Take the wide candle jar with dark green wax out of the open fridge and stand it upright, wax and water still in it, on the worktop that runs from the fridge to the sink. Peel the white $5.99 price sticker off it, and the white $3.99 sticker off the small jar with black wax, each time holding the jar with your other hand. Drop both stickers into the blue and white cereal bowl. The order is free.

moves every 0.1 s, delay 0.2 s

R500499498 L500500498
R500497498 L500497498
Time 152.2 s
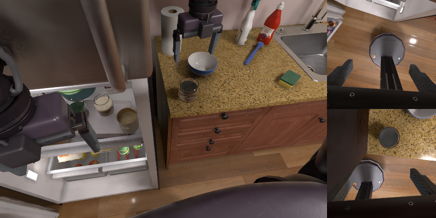C554 R526587365500600500594500534110e575505308 L457575277500600500594500534110e395500232

R500490499e497492502 L500490499e500491501
R500481499e497483502 L500482499e500482502
R500476498e497478501 L500476498e501478501
R500475498e496478500 L500475498e501479500
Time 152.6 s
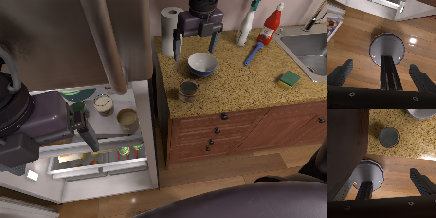C554 R526586365500600500594500534110e575505308 L457574277500600500594500534110e395500231

R500477498e496480501 L501477499e501480501
R500479499e497481502 L500480499e501480502
R500483499e498482503 L500483499e500481503
R500490499e499486504 L500490499e499485504
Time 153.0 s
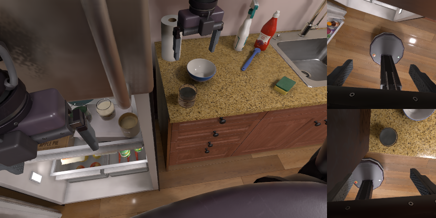C554 R525585365500600500594500534110e575505308 L457573277500600500594500534110e396500231

hold
hold
L500499498
hold
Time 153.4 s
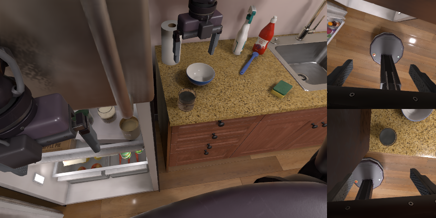C554 R525588365500600500594500534110e575505308 L457576277500600500594500534110e395500232

R500498498
R503499499501498500500 L501504497500498499500
R508502501503495499500 L501512497499495498500e499501500
R514504503505492498500 L502522496497491497500e498503502
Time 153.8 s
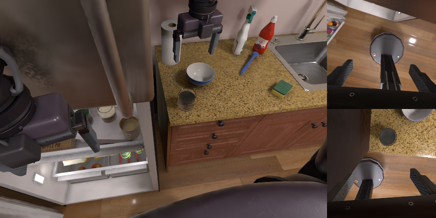C554 R526587365500600500594500535110e575505308 L457576277500600500594500535110e395500232

R520506505507488498500 L503530495496487496500
R524507506508485498500 L504536494495484495500
R525507507509484498500 L504539494495483494500
R525508507509484497500 L503540494495483494500
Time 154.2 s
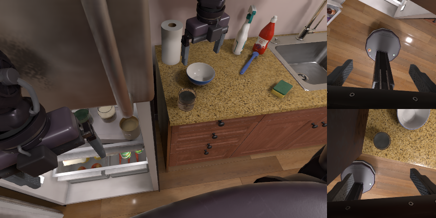C554 R534590367502599510586493550110e582506305 L458589275507600494586497552110e392505235

R525508507509484497500 L503539494495483494500
R523507507510484498500 L503539493495483494500
R521507506510485499500 L504539493495483494500
R519507506510485499500 L504539494495483495500
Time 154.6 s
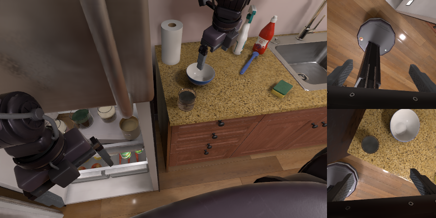C554 R544594371502597523573483566110e590507301 L460604273517598490571495570110e387513240

R516506507510485500500 L503539495495483495500
R512506508510485501500 L503539495495483494500
R508506507510485501500 L503539495495483494500
R505506507510486502500 L503539495495482494500
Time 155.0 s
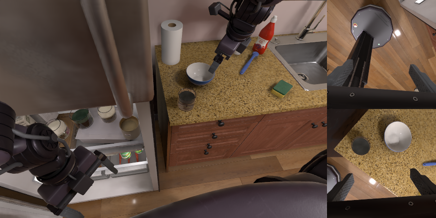C554 R552597375493592538554471579110e605516294 L461624271530595487547497588110e381530244

R502506506510486503500 L503539495495483494500
R499506506510486504500 L503537496495483495500e492533495
R496505506510486505500 L504535497495483495500e494538492
R494505506510486506500 L504532497494483495500
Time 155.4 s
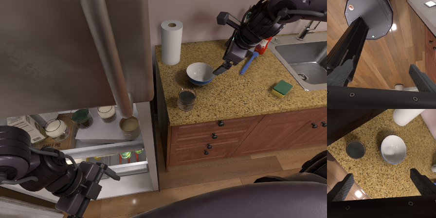C554 R553600379480585549537460584110e615527288 L463642270541591489522502598110e378544243

R493504506511486507500 L504529497494483495500
R493504506511485507500 L505526498493484496500
R492505505511485506500e506560492 L506522499492484496500
R492505505510486506500e501551492 L507519500492484496500
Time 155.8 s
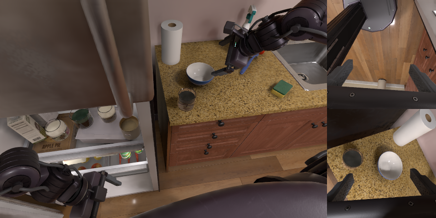C554 R550603383460573555523450584110e622548284 L465655269550586491497512599110e377556241

R494506504510487506500e499534493 L507516500492484496500
R492503503511486506500 L507513501491484496500
R492504502510485506500 L507509502490485497500
R492503503510486507500 L508507502490485497500
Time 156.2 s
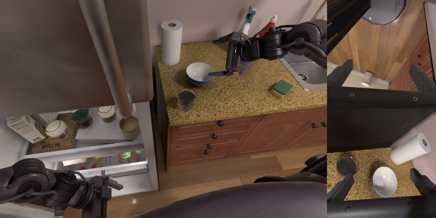C554 R546605385442560555510439578110e622566280 L469663270557582493474526593110e377563241

R493504504511486507500 L508506503489485497500
R493504503511486507500 L508505503489485497500
R492504503510486506500 L509505503490485497500
R492504502510486506500 L508505502490485497500
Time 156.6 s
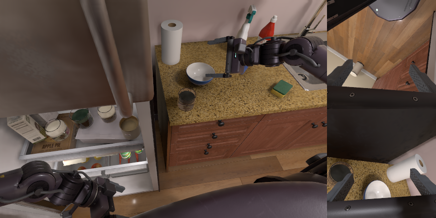C554 R543608388425545548501428569110e620569281 L472666272562578493455542579110e378567242

R492503502510486507500 L508505502489485497500
R493504502510486506500 L508505502489485497500
R493505502510486506500 L509505503490485497500
R493505501510486505500 L508505504490485497500
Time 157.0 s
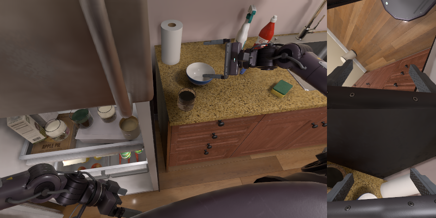C554 R540610390412531536495418557110e615576288 L476668273567574495441557558110e380572241

R493505501509487503500 L508506503489485497500
R493505500508487501500 L508505503489485496500e504509501
R492507499507488499500 L507506503489485497500e504508501
R493507498507489496500 L508505503490485497500e504510499
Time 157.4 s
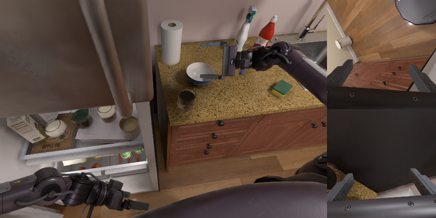C554 R537613391405522520489411543110e607577298 L480671275571570499434567533110e381576241

R493508497507489494500 L508505503490485497500
R493508497506489492500 L508505503489485497500
R493509497506490490500 L508506503489485497500
R494510496505492487500 L507506504490485497500
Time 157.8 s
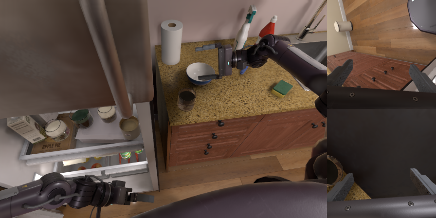C554 R535617391404526508478408532110e601573306 L484673277574568503432573509110e382580240

R494512494505492485500 L508505503490485497500
R495512494505493484500 L508505503490485497500
R494511495504493483500 L507505503490486497500
R494512494504493483500 L505504503492488498500
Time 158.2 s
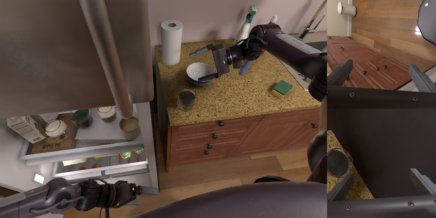C554 R533623390412547498453414519110e595563314 L488676279575565510438575478110e384586238

R494512495505493483500 L504503502494492498500
R495512495505493483500 L502502500496495499500
R495510496504493483500
R496511495504493483500
